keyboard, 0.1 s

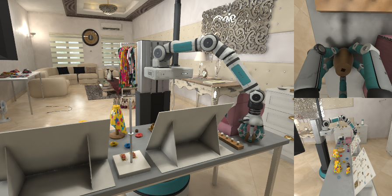R 613 467 917, 0 100 0, 53 0 85, 50, tips 0 -31 146, 34 -11 146, 18 25 146, -22 30 146, -30 -10 146. Base. Camera 493, 0 24 97, 100 -1 0

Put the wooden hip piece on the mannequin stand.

> r15 s1 x15
